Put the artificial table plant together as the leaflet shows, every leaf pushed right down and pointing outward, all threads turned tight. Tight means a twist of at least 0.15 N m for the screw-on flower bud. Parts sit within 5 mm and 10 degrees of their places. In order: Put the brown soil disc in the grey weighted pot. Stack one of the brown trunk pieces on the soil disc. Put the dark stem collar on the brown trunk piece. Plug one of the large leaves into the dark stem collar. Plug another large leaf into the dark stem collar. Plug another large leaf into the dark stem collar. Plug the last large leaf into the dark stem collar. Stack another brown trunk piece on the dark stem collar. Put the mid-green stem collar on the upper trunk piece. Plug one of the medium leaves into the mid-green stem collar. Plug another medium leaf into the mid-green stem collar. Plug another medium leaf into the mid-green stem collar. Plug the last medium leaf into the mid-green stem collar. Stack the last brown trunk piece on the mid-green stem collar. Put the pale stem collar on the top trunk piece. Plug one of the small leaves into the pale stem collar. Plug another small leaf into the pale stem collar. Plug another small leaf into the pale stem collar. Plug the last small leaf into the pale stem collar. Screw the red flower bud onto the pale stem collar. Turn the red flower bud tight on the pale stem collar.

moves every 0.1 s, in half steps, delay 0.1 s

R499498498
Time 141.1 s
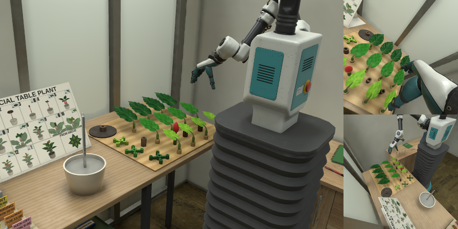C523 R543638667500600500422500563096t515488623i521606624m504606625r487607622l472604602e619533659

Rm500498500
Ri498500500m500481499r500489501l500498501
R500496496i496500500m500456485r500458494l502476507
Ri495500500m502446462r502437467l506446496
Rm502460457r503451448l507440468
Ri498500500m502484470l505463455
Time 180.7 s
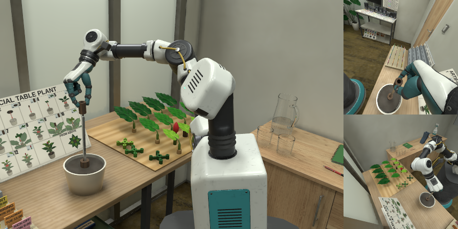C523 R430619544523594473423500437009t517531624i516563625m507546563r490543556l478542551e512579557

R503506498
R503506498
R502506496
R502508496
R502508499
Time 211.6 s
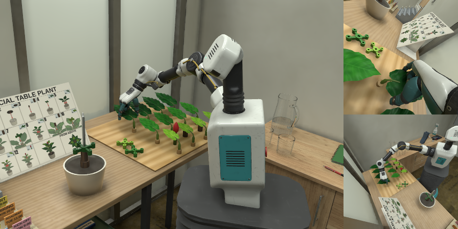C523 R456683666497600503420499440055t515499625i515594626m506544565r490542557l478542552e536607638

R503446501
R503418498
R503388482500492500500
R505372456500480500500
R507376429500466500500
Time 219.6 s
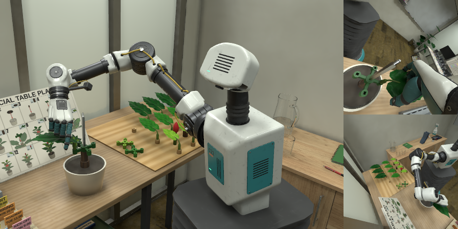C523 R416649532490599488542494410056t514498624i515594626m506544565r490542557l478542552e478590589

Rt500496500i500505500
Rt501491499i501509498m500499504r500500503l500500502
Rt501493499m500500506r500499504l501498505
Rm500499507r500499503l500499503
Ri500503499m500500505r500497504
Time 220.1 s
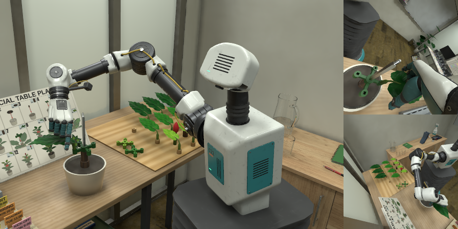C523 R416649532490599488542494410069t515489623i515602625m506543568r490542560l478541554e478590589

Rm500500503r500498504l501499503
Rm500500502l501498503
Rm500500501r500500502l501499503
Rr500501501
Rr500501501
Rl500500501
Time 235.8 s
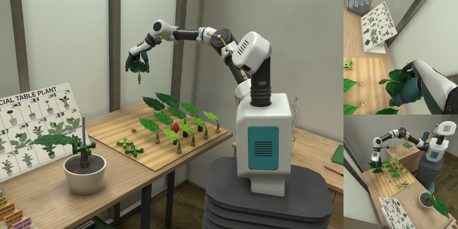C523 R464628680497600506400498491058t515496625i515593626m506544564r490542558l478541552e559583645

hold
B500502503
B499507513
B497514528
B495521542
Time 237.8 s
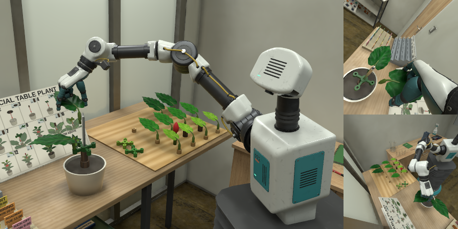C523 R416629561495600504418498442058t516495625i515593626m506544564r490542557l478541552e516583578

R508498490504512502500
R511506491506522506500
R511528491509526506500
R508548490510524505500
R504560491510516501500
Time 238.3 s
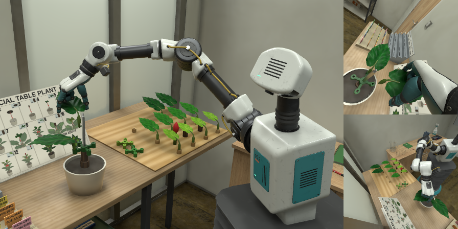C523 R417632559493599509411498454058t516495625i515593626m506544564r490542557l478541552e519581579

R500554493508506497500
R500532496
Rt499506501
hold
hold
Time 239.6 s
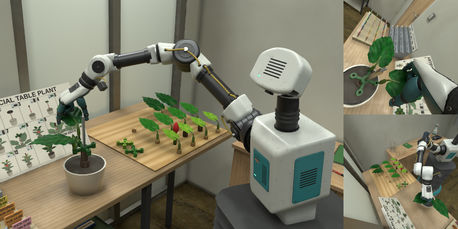C523 R417642559494599513409500458058t515496625i515593626m506544564r490542557l478541552e518582579

R506502494
R503502498
R503502498
R503502498
R504502500
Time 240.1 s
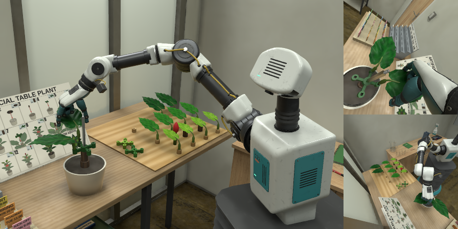C523 R417643557495599513409501459058t515496625i515593626m506544564r490542557l478541552e518582578

R504504500
R504506500
R503508498
R503508498
R505508497
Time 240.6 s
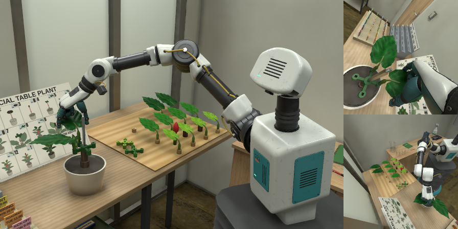C523 R417645557495599513409501459058t515496625i515593626m506544564r490542557l478541552e517583579

R506508498
R504508500
R504508500
R503506498
hold
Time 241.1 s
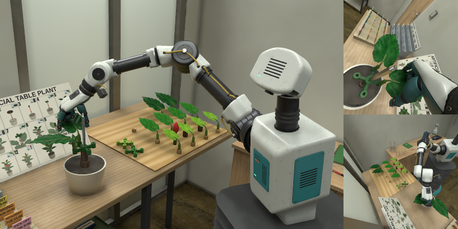C523 R418648557495599513409501459058t514495625i515593626m506544564r490542557l478541552e517584579

R503494498t502505501
R503492498
hold
hold
hold
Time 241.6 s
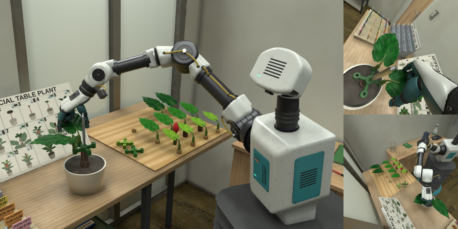C523 R418648557495599513409501459058t515495625i515593626m506544564r490542557l478541552e517584579

hold
Rt500505501i500496501
R503496498t500502500i500499500
Rt500499500i500501500
Rt500497500i500503500
Rt500495499i500505500
Rt500495499i500510498m500499504r500500503l500498502
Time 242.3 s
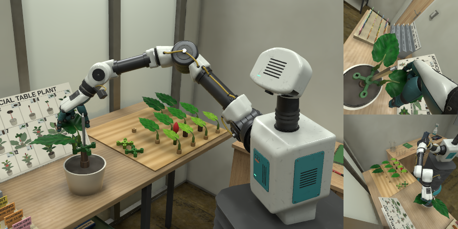C523 R418648557495599513409501459063t515492624i515595626m506544564r490542557l478541552e517584579

Rt500496499i500508498m500499507r500500504l501498503
Rt500498500m500499507r500499503l501499506
Rm500500505r500500502
Rt500501500m500500503r500498504l500500503
Rl500500502
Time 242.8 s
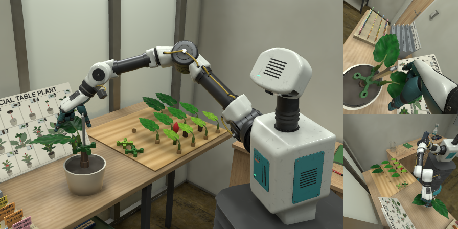C523 R418648557495599513409501459071t515488623i515605624m506543571r490542561l479539557e517584579

Rr500499503
Rr500500502
hold
Rm500500501
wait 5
R503494498
R503482498
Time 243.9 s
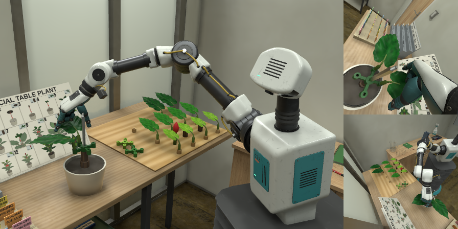C523 R418648557495599513409501459071t515488623i515605624m506543574r490540566l479539560e517584579

R503466498
R504444500
R507430500498494501500
R509426504498484501500
R510432505497472499500
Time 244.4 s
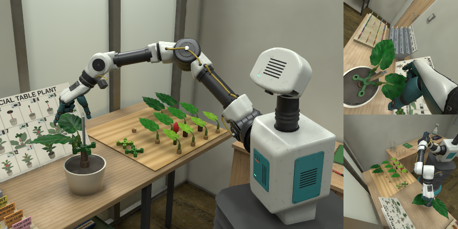C523 R418640557495599512409501458071t515488623i515605624m506543574r490540566l479539560e519581578

R510450505496472498500
R509468504496476498500
R507484500497486499500
hold
hold
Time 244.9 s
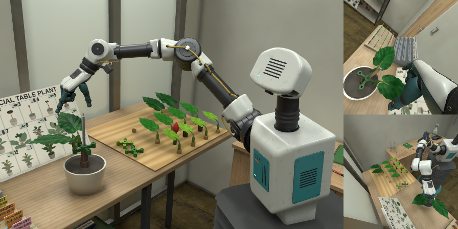C523 R419629558494599509419500441071t515488623i515605624m506543574r490540566l479539560e519581579

R504496500
hold
hold
hold
hold
R503496501
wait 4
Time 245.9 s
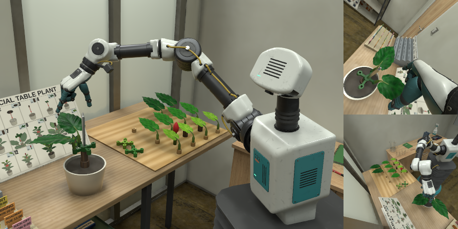C523 R419629559494599508419500441071t515488623i515605624m506543574r490540566l479539560e519581579

B500499499
B501496492
B504491481
B506484468
B508478456
B510472445
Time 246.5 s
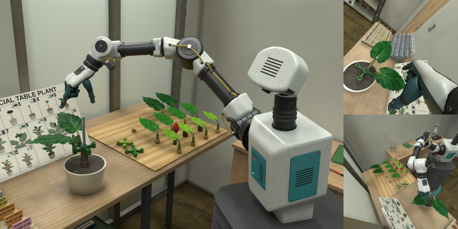C523 R421629571494599509416500445071t515488623i515605624m506543574r490540566l479539560e521581586

R504496500 B511467435
B511464430
B512462425
B513461422
B512462423
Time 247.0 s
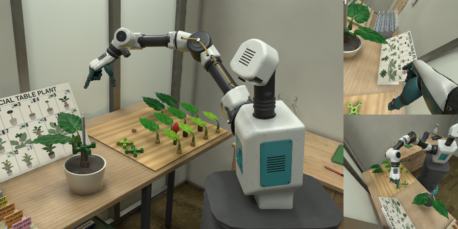C523 R433629627496599510406500467071t515488623i515605624m506543574r490540566l479539560e535581618

B512463425
B511465430
B510468437
B509473447
B508479458
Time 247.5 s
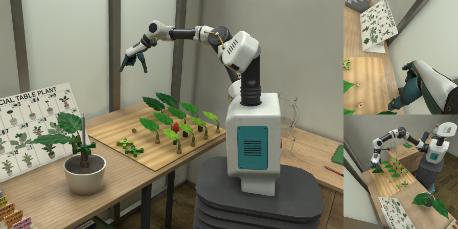C523 R460629678499599510400500491071t515488623i515605624m506543574r490540566l479539560e559581646

B505485470
B503492483
hold
hold
hold
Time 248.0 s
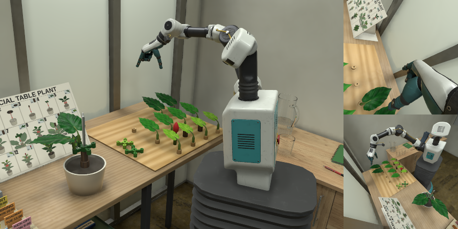C523 R477629700500599510400500503071t515488623i515605624m506543574r490540566l479539560e569581655

hold
hold
R502496499
hold
R501494494
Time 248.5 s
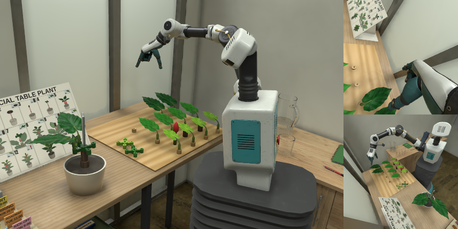C523 R477629700500599510400500503071t515488623i515605624m506543574r490540566l479539560e569581655

hold
hold
hold
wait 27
R508512495500494500500t500503501i501497501
R517530494498486501500
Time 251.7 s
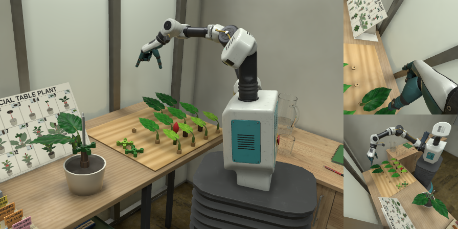C523 R477629700500599511400500502071t515488623i515605624m506543574r490540566l479539560e569581655

R529556493497474499500i500498501
R539576494496464500500
R547600492496454500500
R553614490494448502500
R556622491494446499500
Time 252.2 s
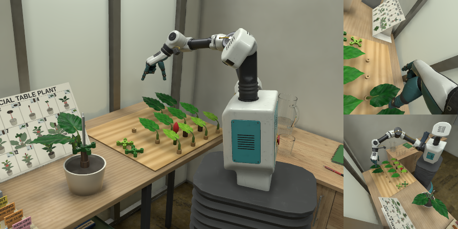C523 R484644699498600508402499479066t515491624i515602625m506543574r490540566l479539560e574589661

R554620492494448499500
R543610494494454499500
R531594500496464498500
R507566507499480498500
R492544510
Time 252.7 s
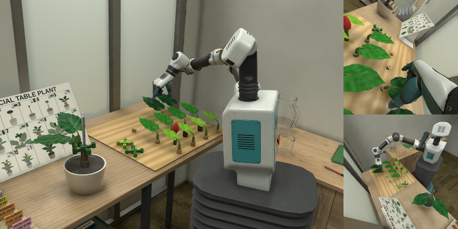C523 R495674698497600502419498442066t515491624i515602625m506543574r490540566l479539560e573602666

R490518506
R497504502
hold
hold
hold
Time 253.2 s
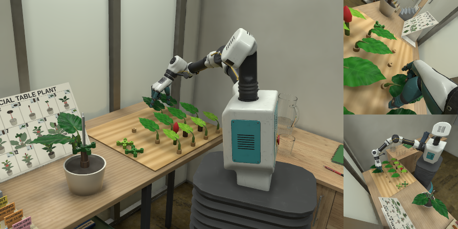C523 R493679700497600502420499440066t515491624i515602625m506543574r490540566l479539560e568605666

R492506503
R485516510
R484522512
R486520511
R488518510
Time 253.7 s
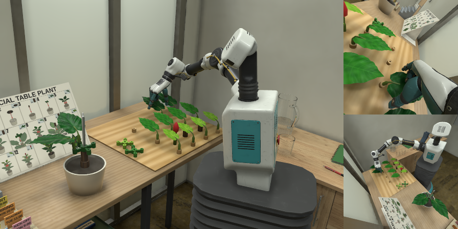C523 R490682702497600502420499440066t515491624i515602625m506543574r490540566l479539560e563608666

R488514508
R492508503
hold
hold
hold
hold
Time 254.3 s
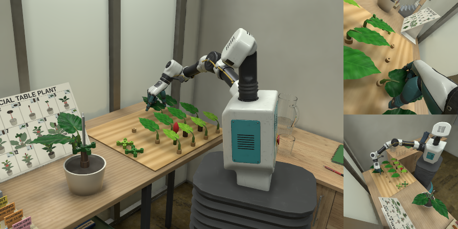C523 R488685704497600502420499440066t515491624i515602625m506543574r490540566l479539560e558611665

Rt500507501i500494501
Rt500514500i500487500
Ri500488500
Rt500502501i500500501m500500499
Rt500503502i500499502m500500497r500500497l500500497
Rt500503502i500496502l501500497
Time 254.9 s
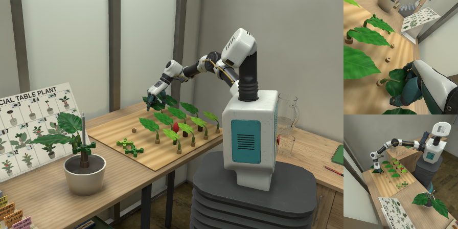C523 R488686704497600502420499440056t515499624i515596625m506543574r490540566l479539560e558611665

Rt500507501i500490501m500500497r500500497
R504498500t500508501i500491501m500500497r500500497l501501498
R505496504
R504492502i500495501m500500497r500500497l500500498
R503488501i500494501m500500497l500500498
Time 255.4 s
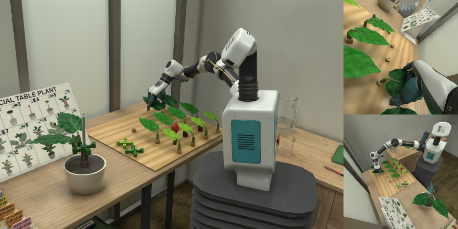C523 R488685704497600502420499440057t516497625i515595626m506543569r490540561l479540556e557612665

R502496496
Rt498507501m500501498r500501498l500501498
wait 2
Rm500501499r500502499
hold
R503496498503500501500
R507492496507498503500
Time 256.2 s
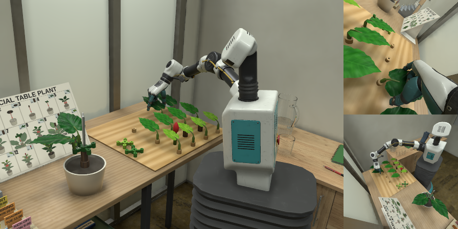C523 R488685705497600502420498440058t515498625i515596626m506545565r490542557l478541552e558612665

R506488491509498504500
R506486491
R503484493
R502488496
hold
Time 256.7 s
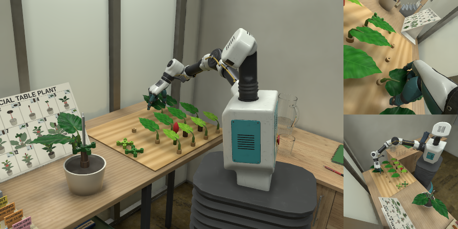C523 R489684704495600506420500440057t516498625i515596626m506545565r490543557l478541552e561609666

hold
R502480496503500501500
R502462496
R502434496
R503414493500498500500
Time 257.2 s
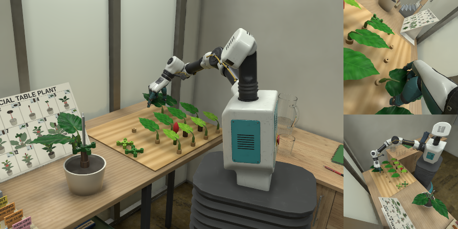C523 R489679704495600507420500440058t515498625i515596626m506545565r490543557l478541552e563607665

R503390482500492500500
R504374465500484500500
R507370441499472498500
R510376423499462498500
R511382410499454498500
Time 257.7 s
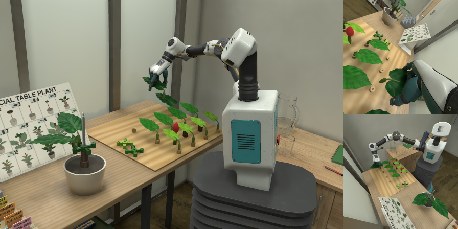C523 R489653697494600507429500430058t515498625i515596626m506545565r490543557l478541552e567596663

R510386404500452500500
R509386402497452499500
R510388404497452499500
R508398412497456499500
R507410422500462500500
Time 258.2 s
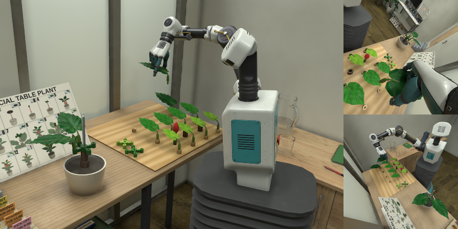C523 R492626675492600504461500408058t515498625i515596626m506545565r490543557l478541552e567582655

R506430439499472498500
R505450456499482498500
R502474477497490499500
R501488490
hold
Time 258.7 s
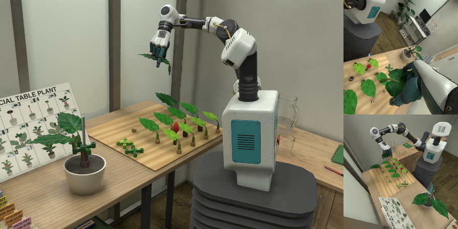C523 R492613664492600502478500402058t515498625i515596626m506545565r490543557l478541552e565574649

hold
hold
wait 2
B499501505
B499504515
B498507525
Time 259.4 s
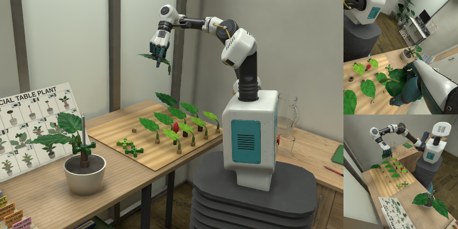C523 R492613664492600501478499402058t515498625i515596626m506545565r490543557l478541552e564574649

B496510535
B495513545
Rt500506500 B494515553
B493516561
B492518568
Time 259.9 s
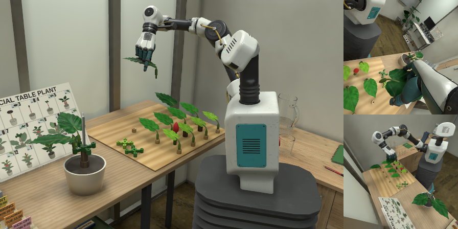C523 R476613644492600500493499400058t515498625i515596626m506545565r490543557l478541552e550574639

B492520574
B491521578
B491522580
B490522582
B490522582
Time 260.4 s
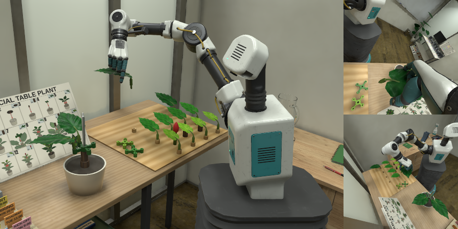C523 R455613606492600498517499401057t515498624i515595626m506545565r490543557l478541552e526574616

B491521580
B491521577
B492520573
B492518567
B493516560
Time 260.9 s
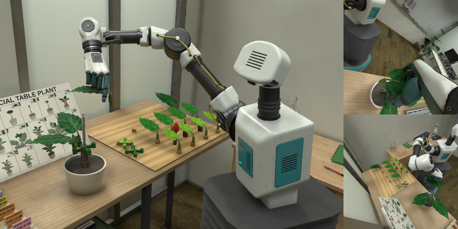C523 R443613554493600496545499411057t515498624i515595626m506545565r490543557l478541552e508574585

Rt501506501 B494514552
B496512543
B497509533
B498507524
B498504514
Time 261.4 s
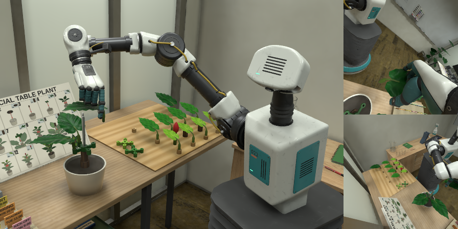C523 R445613517494600494562500422057t515498624i515595626m506545565r490543557l478541552e502574564

hold
hold
hold
hold
hold
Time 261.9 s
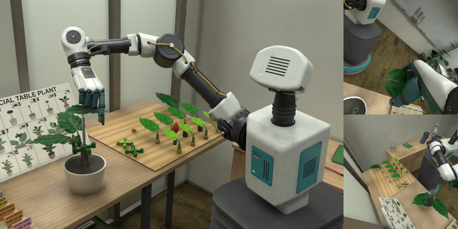C523 R445613513494600494564499424057t516498624i515595626m506545565r490543557l478541552e501574561

hold
hold
hold
R510500505499490503500
R516506511502476506500
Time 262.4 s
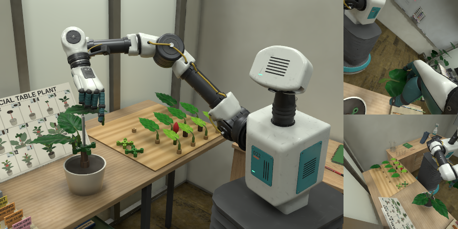C523 R445613513494600494565499424057t516498624i515595626m506545565r490543557l478541552e501574561

R527512521502458511500
R534518531503442512500
R537522540502430515500
R536522546504424514500
R533520548503422512500
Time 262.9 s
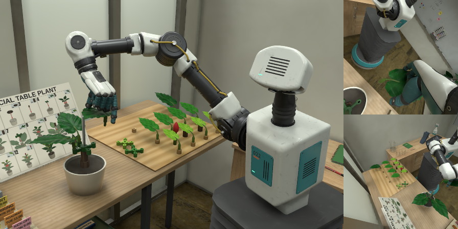C523 R451618520487599491590508458057t516498624i515595626m506545565r490543557l478541552e503573563

R528520551505420508500
R522520553505420508500
R517518553506420506500
R510516553506420506500
R504514552508422505500
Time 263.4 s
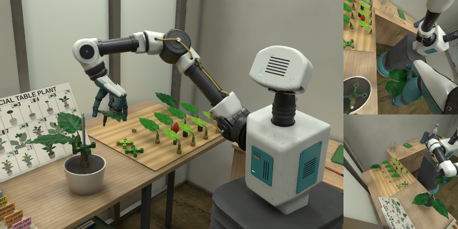C523 R456623531486598486597516516057t516498624i515595626m506545565r490543557l478541552e506572567

R499512550507420503500
R495510548508422502500
R491510546508422502500
R486508542510420501500
R481506538511420498500
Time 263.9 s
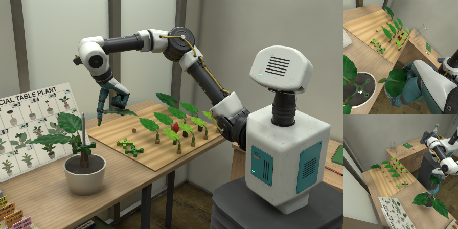C523 R455627544495599484561515578057t516498624i515595626m506545565r490543557l478541552e509570569

R478504536512420497500
R477504531511420495500
R477504527511422495500
R476504522513422494500
R474506519515424493500
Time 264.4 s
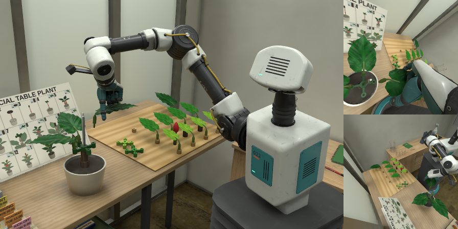C523 R450629552506600492506508600057t516498624i515595626m506545565r490543557l478541552e512569572

R476522515512432490500
R479538511509446487500
R484550508504468488500t499506501
R490546504502488489500
R498528501
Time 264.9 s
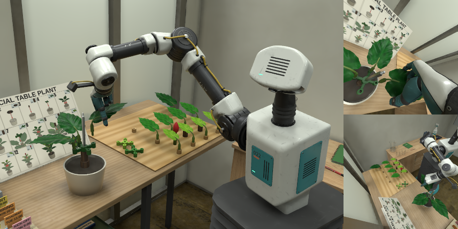C523 R444638556517598506457502590057t515498624i515595626m506545565r490543557l478541552e512571575

R502508499
hold
hold
hold
R504500500
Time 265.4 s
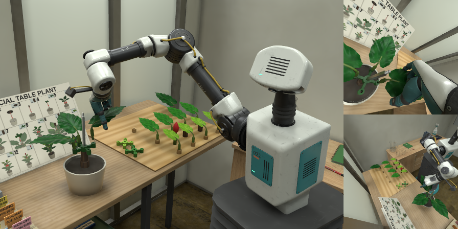C523 R444640556518598506457502590057t515498624i515595626m506545565r490543557l478541552e510573575

R506504501499500503500
R506506501
R506504501
R504504500
hold
